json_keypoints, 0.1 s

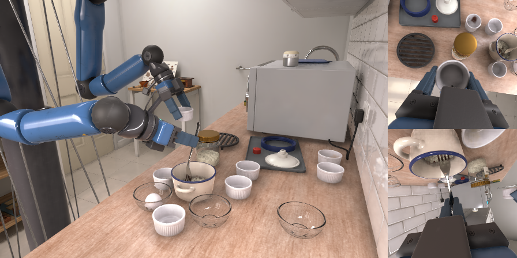R 541 20 149, 45 77 -45, -87 50 0, 9. L 402 235 158, 51 0 -86, 0 -100 0, 71. Base. Camera 836 -553 391, -43 85 -31, 90 44 -2
{"right": {"points": [487.5, -72.3, 203.6, 553.7, 13.1, 149.4, 528.6, 27.6, 149.2]}, "left": {"points": [340.7, 234.9, 261.1, 401.9, 189.6, 157.8, 401.4, 280.5, 157.7]}, "base": [0.0, 0.0, 0.000]}

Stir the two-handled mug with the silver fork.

{"right": {"points": [491.7, -70.9, 202.8, 554.0, 16.6, 148.3, 536.3, 26.8, 148.2]}, "left": {"points": [342.2, 237.4, 260.3, 403.3, 196.8, 157.0, 402.9, 277.8, 156.7]}, "base": [0.8, 0.1, 0.000]}
